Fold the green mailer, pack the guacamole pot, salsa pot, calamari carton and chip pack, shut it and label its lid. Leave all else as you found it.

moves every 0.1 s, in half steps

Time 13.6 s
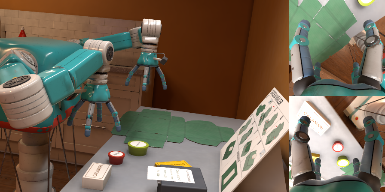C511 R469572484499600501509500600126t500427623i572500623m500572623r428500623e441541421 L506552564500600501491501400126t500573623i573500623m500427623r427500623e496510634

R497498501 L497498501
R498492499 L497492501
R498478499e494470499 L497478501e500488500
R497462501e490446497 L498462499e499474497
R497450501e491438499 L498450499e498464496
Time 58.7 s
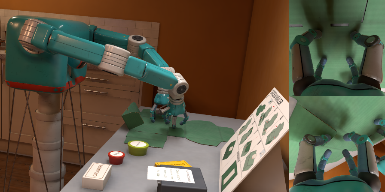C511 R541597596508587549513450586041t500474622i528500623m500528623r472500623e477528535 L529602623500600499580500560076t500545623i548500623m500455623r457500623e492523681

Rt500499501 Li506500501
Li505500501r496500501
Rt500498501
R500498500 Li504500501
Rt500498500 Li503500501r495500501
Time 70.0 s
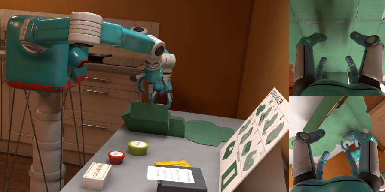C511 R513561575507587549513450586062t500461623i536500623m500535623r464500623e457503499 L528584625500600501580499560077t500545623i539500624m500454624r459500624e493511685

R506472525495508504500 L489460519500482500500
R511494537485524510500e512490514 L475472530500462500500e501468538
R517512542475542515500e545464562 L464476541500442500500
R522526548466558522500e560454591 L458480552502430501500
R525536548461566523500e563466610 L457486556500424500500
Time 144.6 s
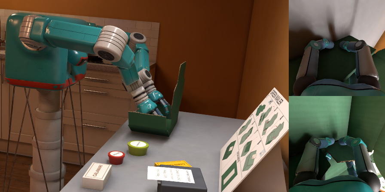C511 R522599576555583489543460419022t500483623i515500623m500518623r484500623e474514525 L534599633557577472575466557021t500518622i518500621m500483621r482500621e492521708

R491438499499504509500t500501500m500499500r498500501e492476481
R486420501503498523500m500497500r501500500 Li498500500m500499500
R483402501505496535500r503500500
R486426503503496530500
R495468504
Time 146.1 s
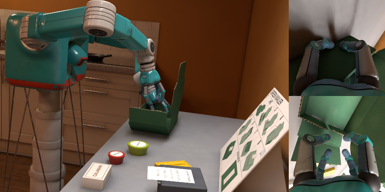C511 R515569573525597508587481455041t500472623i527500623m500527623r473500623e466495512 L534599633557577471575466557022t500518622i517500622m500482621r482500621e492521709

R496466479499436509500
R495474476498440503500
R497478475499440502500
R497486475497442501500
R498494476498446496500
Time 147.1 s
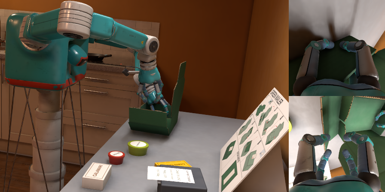C511 R512564558517593533575466557042t500472623i528500623m500528623r472500624e451498495 L534599633557577471575466557022t500518622i517500622m500482621r482500621e492521709

R497506459513438475500
R499508460514438473500
R499510462513440475500
R498512464511440474500
R497512466508442475500
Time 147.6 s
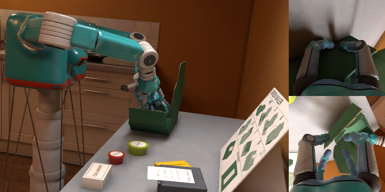C511 R510567548513584553524445580042t500472623i528500623m500528623r472500624e441506487 L534599633557577471575466557022t500518622i517500622m500482621r482500621e492521709

R496516467505442468500
R496520467504438458500e479524488
R495528469504440451500
R496536472505442449500
R497540477505454456500
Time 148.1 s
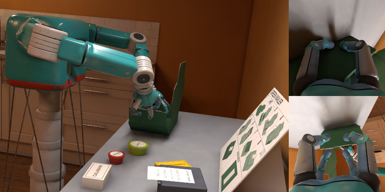C511 R508574540514575565456446572042t500472623i528500623m500528623r472500624e435515484 L534599633557577471575466557022t500518622i517500622m500482621r482500621e492521709

R499548483503468467500
R503564499500482481500
R508582519500492493500
R514576543501498498500e527544521
R518550567504500500500e534532525
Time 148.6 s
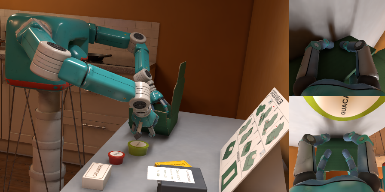C511 R510592545515571568442451564042t500472623i528500623m500528623r472500624e436527486 L534599633557577471575466557022t500518622i517500622m500482621r482500621e492521709

R521514573507502500500
R517488569508502498500
R516472563508500498500
R517468561
R517474561500500500500
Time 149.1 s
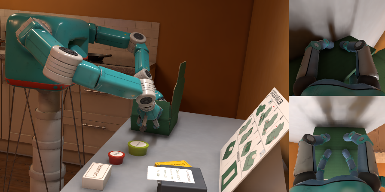C511 R514587564516567572441448562042t500472623i528500623m500528623r473500623e444530491 L534599633557577471575466557022t500518622i517500622m500482621r482500621e492521709

R516482556497500501500e533484519
R512490549495500501500r499500500
R512498542492500502500
R510506534485500505500
R508514537475500506500r496500501
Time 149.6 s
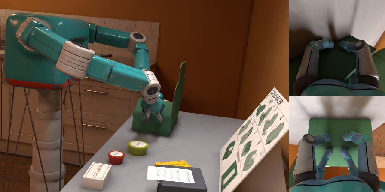C511 R516586573515574565443453567037t500472623i528500623m500522621r476500621e452526496 L534599633557577472575466557022t500518622i518500622m500482621r482500621e491521709

R506520536469498509500m500506503r494500502 Lt500499500
R505528524465498512500m500509504r493500503
R504534512461500511500m500511505r498500501
R503532507454502510500m500507503e549466555
R507528504448504497500r502500500e547458558
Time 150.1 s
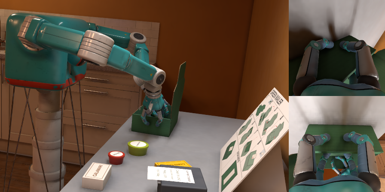C511 R517592577509593534445476580047t500472623i528500623m500532625r470500623e465518508 L534599633557577472575466557022t500518622i518500622m500482621r482500621e492521708

R512522503444504481500m500500501
R511514502460504481500m500498500
R507506500483502490500m500495499
Rm500494498
Rm500492498
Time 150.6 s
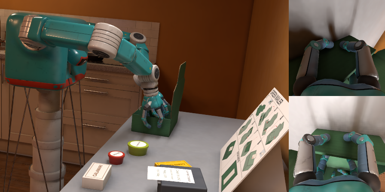C511 R519595577521597512445501584049t500472623i528500623m500534625r472500623e471512517 L534599633557577472575466557022t500518622i518500622m500482621r482500621e492521708

Rt500501500i498500500m500493498r502500500
R505502496494502494500t500504500i495500500m500495498r506500500
R504504493486502485500m500496499
R504502493483502478500t500504500i495500500m500497499r501500500
R506502494484504476500t500504500i495500500m500498499
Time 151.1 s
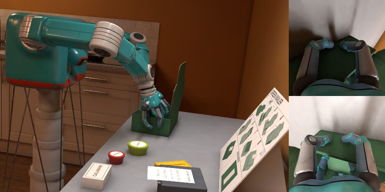C511 R519595576533594502448516584043t500476623i523500623m500533624r475500624e471511518 L534599633557577472575466557022t500518622i518500622m500482621r482500621e492521708

R508502495485504475500t500504500i495500500
R507502497489502472500t500504500i494500499m500498499
R505502499492502474500t500504501i494500500m500499500
R505502499493502477500t500504501i495500500m500499500e502508504
R505500499495500485500t500505500i501500500m500499500
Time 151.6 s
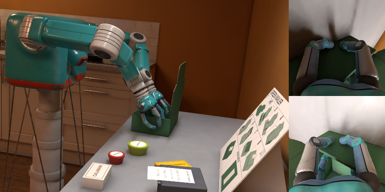C511 R521595575554584493456535583039t500482624i517500624m500535623r475500624e472513520 L534599633557577472575466557022t500518622i518500622m500482621r482500621e492521708

R504500500498500492500t500506500i501500500
R504500500499500495500t500509495i486500493m500486496r514500495
Rt500519488i471500482m500468487r529500484
R503500502498498499500t500527479i462500468m500456474r539500471
Rt500526480i463500469m500457474r538500472
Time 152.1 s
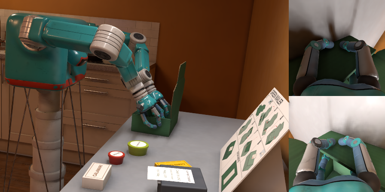C511 R521595575557582493457537582028t500487622i513500622m500528622r480500622e472513520 L534599633557577472575466557022t500518622i518500622m500482621r482500621e492521708

R502500501498500499500i463500468m500459475
R502500504t500523482m500470482r534500474
Rt500519486i469500473m500483491r529500478
Rt500519485i468500472m500478486r530500477
Ri469500472m500478486r529500477
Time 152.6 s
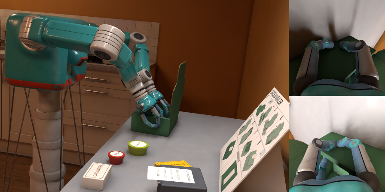C511 R521595574557582492457538582011t500492619i509500620m500516618r485500620e472513520 L534599633557577472575466557022t500518622i518500622m500482621r482500621e492521709

Rt500514490i475500481m500485492r523500485
R503500507t500509495i481500488m500492497r516500491
R503502507t500505497i486500492m500497500r511500495
R503504507t500503498i490500494m500501501r507500497
R503506507503498499500t500502499i493500496m500503501r505500498
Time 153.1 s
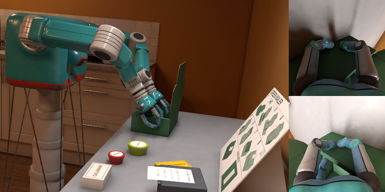C511 R521595574557582492457538582014t500490620i510500621m500517619r484500620e472514520 L534599633557577472575466557022t500518622i518500622m500482621r482500621e492521708

R503508507t500501499i495500497m500505501r503500498
R504514505505496496500t500501500i496500498m500505502r502500499
R502520504506494494500t500499500i498500499r502500499 L499540509
R503528502509492493500i499500500m500504502r502500500
R502530501510492492500
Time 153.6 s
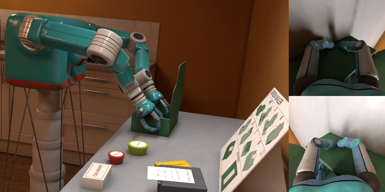C511 R521599574562578498455537582021t500489620i510500620m500523621r482500621e471517517 L534599633557577472575466557022t500518622i518500622m500482621r482500621e492521708

R502522501507494492500i500500501m500503500
Rm500502500r501500499
R500516500m500502500
hold
Ri498500499
